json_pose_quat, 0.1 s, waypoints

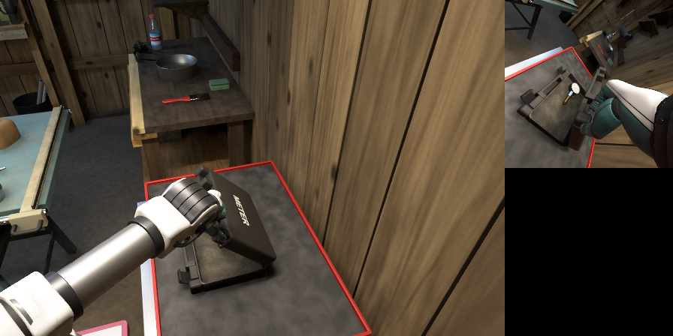R 332 -517 1157, 1 -39 -92, 100 1 0, 9, tips 15 29 125, 15 63 125, 7 44 64, -10 42 56. Camera -187 -434 1731, 76 -23 -61, -29 -96 0
{"arm": {"position": [0.332, -0.517, 1.157], "rotation": [0.140, 0.689, 0.698, -0.139], "gripper": 0.009, "thumb": [0.015, 0.029, 0.125], "index": [0.015, 0.063, 0.125], "middle": [0.007, 0.044, 0.064], "ring": [-0.010, 0.042, 0.056]}}

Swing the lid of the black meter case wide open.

{"arm": {"position": [0.333, -0.605, 1.194], "rotation": [0.123, 0.692, 0.700, -0.123], "gripper": 0.000, "thumb": [0.015, 0.039, 0.122], "index": [0.016, 0.054, 0.122], "middle": [0.007, 0.045, 0.063], "ring": [-0.010, 0.042, 0.057]}}
